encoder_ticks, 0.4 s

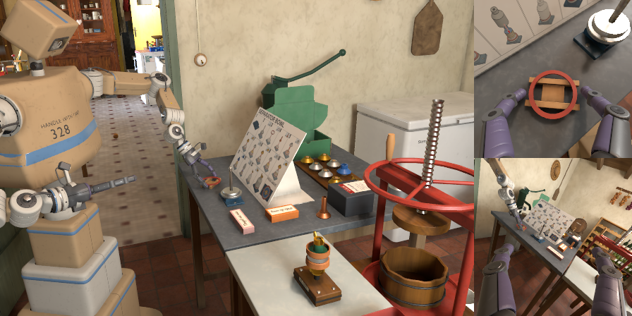R joints -16 43 25 128 -51 19 118, 357 -233 1062, 55 83 -9, 78 -47 41, 126, tips 0 -74 146, 0 74 147. L joints 81 53 -115 109 -26 -40 -151, 471 302 840, 60 -7 -79, -12 -99 0, 91, tips 0 54 146, 0 -53 146. Torso joints 522. Base. Camera 846 -1131 1492, -17 92 -36, 99 17 -3
1867,2536,2332,3506,1465,2265,3391,126,0,-74,146,0,74,147,2965,2651,735,3289,1753,1591,333,91,0,54,146,0,-53,146,522,0,0,2048

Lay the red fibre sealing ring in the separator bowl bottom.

1866,2536,2332,3506,1465,2265,3391,126,0,-74,146,0,74,147,2965,2652,735,3289,1753,1591,333,68,0,43,146,0,-41,146,522,0,0,2048
